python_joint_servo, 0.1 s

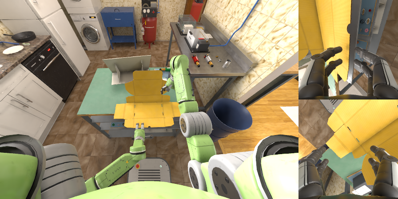R joints -5 3 87 22 119 149 70, 544 -155 1001, -3 -1 -100, 59 81 -2, 112, tips 18 -64 147, 18 64 147, -18 64 147, -18 -64 147. L joints -54 -43 24 110 -20 -79 88, 368 66 820, 74 3 -67, -67 -3 -74, 30, tips 19 23 146, 18 -23 146, -18 -23 146, -18 23 146. Torso joints 726. Base. Head 0 54. Camera 104 0 1562, 58 0 -81, 0 -100 0
right.servo_j([-0.092, 0.046, 1.511, 0.379, 2.081, 2.593, 1.230])
right.gripper.move(0.112)
right.move_thumb(0.018, -0.064, 0.147)
right.move_index(0.018, 0.064, 0.147)
right.move_middle(-0.018, 0.064, 0.147)
right.move_ring(-0.018, -0.064, 0.147)
left.servo_j([-0.945, -0.745, 0.413, 1.925, -0.354, -1.371, 1.529])
left.gripper.move(0.030)
left.move_thumb(0.019, 0.023, 0.146)
left.move_index(0.018, -0.023, 0.146)
left.move_middle(-0.018, -0.023, 0.146)
left.move_ring(-0.018, 0.023, 0.146)
torso.move(0.726)
base.move(0.000, 0.000, 0.000)
head.move(0.001, 0.949)

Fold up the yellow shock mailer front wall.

right.servo_j([-0.132, 0.023, 1.471, 0.421, 2.140, 2.524, 1.161])
left.servo_j([-0.946, -0.745, 0.413, 1.926, -0.355, -1.373, 1.531])
left.move_thumb(0.018, 0.023, 0.146)
